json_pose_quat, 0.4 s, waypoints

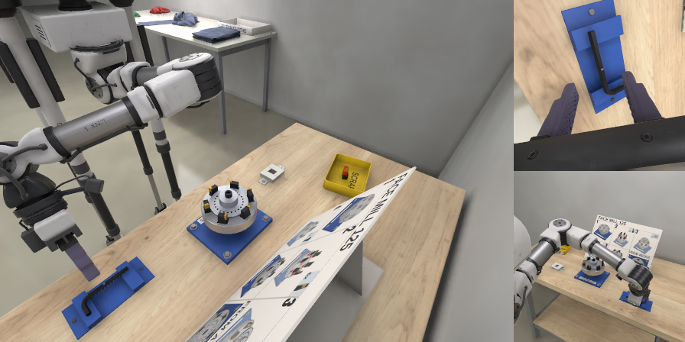R 665 -275 876, 50 3 -87, 86 4 50, 50. Base. Camera 1058 -245 1329, -52 57 -64, 72 69 2
{"arm": {"position": [0.665, -0.275, 0.876], "rotation": [0.177, 0.667, 0.698, 0.190], "gripper": 0.050}, "base": [0.000, 0.000, 0.000]}

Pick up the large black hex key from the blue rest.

{"arm": {"position": [0.687, -0.272, 0.842], "rotation": [0.175, 0.661, 0.704, 0.191], "gripper": 0.015}}
